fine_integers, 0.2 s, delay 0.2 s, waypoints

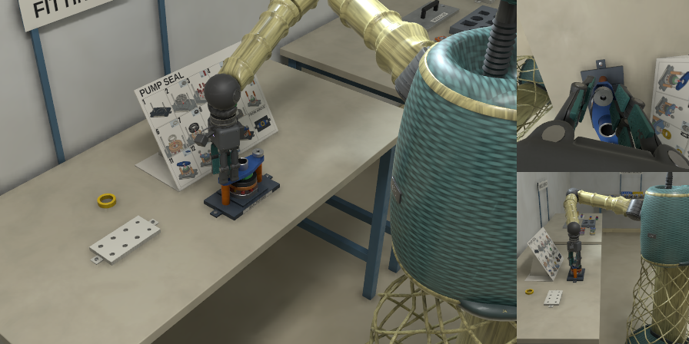R 523 -370 121, 0 0 -100, 33 -94 0, 38. Base. Camera 590 1017 1112, -9 -81 -58, -99 11 0
52266,-36996,12060,30960,5232,47,3758,0,0,0

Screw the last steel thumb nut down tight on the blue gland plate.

52299,-36957,12083,31371,1285,35,2462,4,1,2
